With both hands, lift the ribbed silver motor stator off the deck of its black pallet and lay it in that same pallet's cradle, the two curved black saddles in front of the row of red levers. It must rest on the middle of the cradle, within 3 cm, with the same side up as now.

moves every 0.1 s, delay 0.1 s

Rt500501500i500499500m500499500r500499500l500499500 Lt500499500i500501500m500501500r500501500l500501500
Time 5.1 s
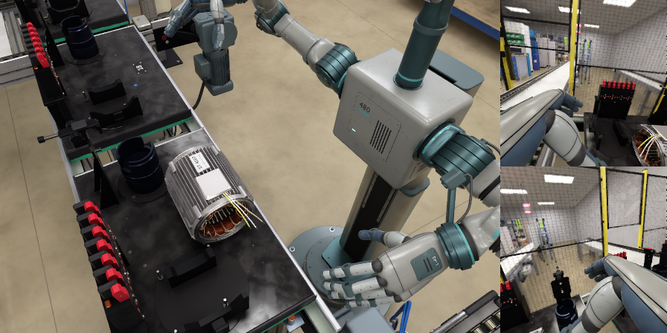C551 R469613437470565430404479521093t515490622i521603619m504605623r487605619l472601598e518650528 L537636315441569543568514572093t515510622i521397619m504395623r487394619l472398598e655656320

R499503498499499498500t500505500i500496501m500495500r500495500l500497502 L495500502501500502500t500496501i500502501r500502500l500501501
R498508496497498495500 L487501506503501504500t500487502i500506502m500504501
R496515493494496491500t500505500m500495500r500496500 L477503510505501506500t500494501i500502501m500502500
R495521491492495488500r500497500l500498501 L469505515507501509500t500488501i500505501m500504500
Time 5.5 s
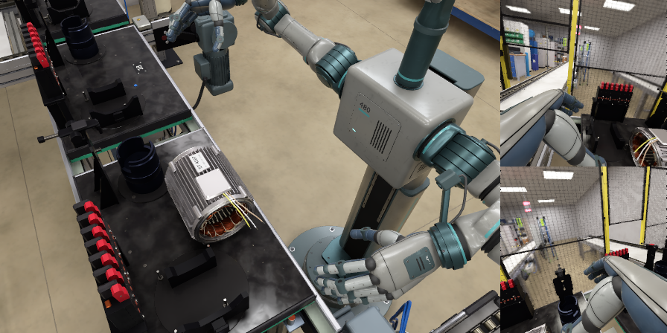C551 R469616435477563426403487518089t515495622i521600620m504600623r488600620l472599600e518651528 L532636318438564546568515571087t515501624i521401620m504398623r487396619l472400599e653655319

R494525489490494485500 L465509518509501511500t500507498i500497499m500499499
R495525489490494485500t500501500i500503499 L466513520510501511500m500498500
R495526489490494485500t500510501i500499501m500497500 L469517521511502511500
R496527489490494485500t500501500i500499501m500499500 L472522522512503511500
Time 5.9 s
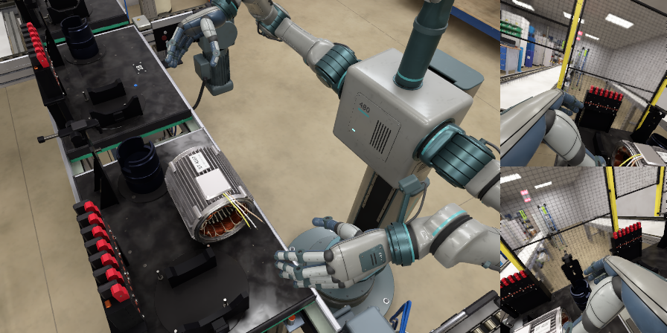C551 R467627430497555416401511510085t515499622i521601620m504598623r488598620l472597601e520656529 L517640327431546555568515572093t515507622i521398620m504397623r487396619l472400599e649653317

R496528489490494484500t500498500 L476527522512503510500
R496528489489494484500t500496500i500501500 L481530522512504509500
R496528489489494485500t500497500i500498501m500501500 L486531520511505508500
R497529488490494485500 L490533519511506507500
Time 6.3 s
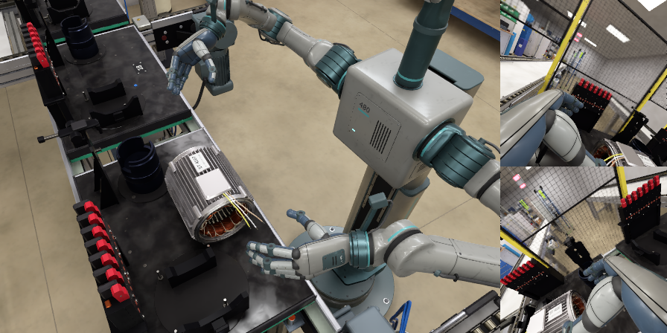C551 R466639425517539409406534497086t515498623i521599620m504598623r488598620l472597601e522661531 L509652337430526566570512570093t515508622i521398620m504397623r487396619l472400599e645653316

R497529488490495485500 L493533517511508507500
R497531488489495485500 L495533514512509506500e487494496
R497532489489494485500 L496531512511509506500e485491495
R498533488490494485500 L497529511509510506500e480492495
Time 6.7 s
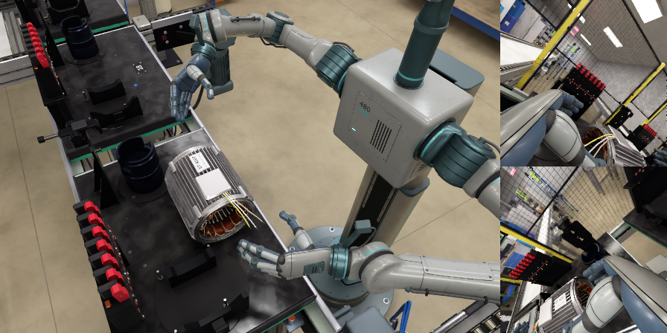C551 R465651419531519407417553483086t515497622i521597621m504598623r488598620l472597601e523663531 L507665344438508578578508562093t515508622i521398620m504397623r487396619l472400599e640651314

R498535487490494485500 L498529510509510505500
R498534487490494486500 L498524508508510505500
R498531489491495488500 L499521506507509505500
R499526491493497491500 L500516505505507504500
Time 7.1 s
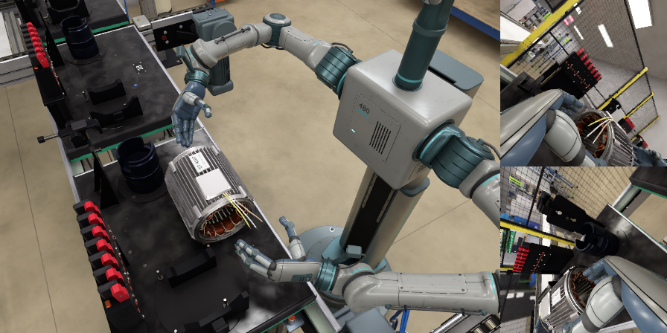C551 R464665414541498409431565468086t515497622i521597621m504598623r488598620l472597601e521664530 L507676348450493586586507551093t515508622i521398620m504397623r487396619l472400599e630651311

R499516495496498494500 L500509503503504502500
R500507498
R501501500500500500500
L500500501
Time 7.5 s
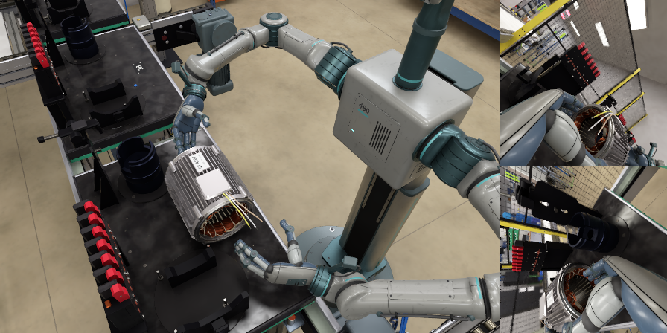C551 R464669413542492410435567464086t515497622i521597621m504598623r488598620l472597601e520663529 L507678349453490588588507548093t515508622i521398620m504397623r487396619l472400599e628651311

hold
hold
R501499498 L498500504
R503499495 L495501512
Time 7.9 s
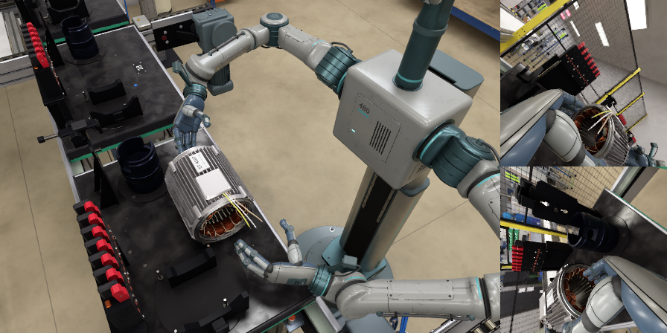C551 R464669412542492410435567464086t515497622i521597621m504598623r488598620l472597601e520663529 L506678350453490588587507548093t515508622i521398620m504397623r487396619l472400599e627651311

R504499491 L491501520
R505499489 L487502525
R507499487 L485502528
R509499484 L485502528501499500500
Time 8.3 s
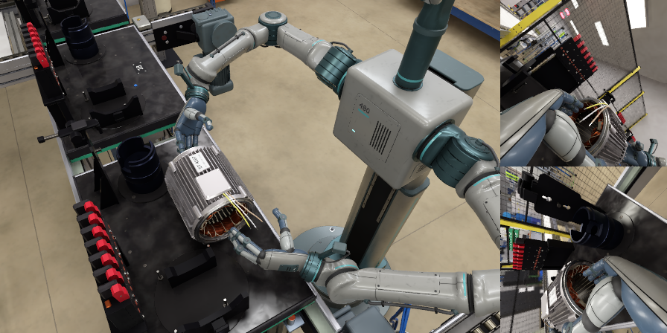C551 R467668408542493410435567464086t515497622i521597621m504598623r488598620l472597601e518661528 L502679360453490588588507548093t515508622i521398620m504397623r487396619l472400599e620652310

R510499483 L486501524
R510499484i500499500m500499500l500502499 L487500519
R509500484t500510500i500489502m500488500r500489500l501494503 L488500515
R509500484i500490502 L488500514
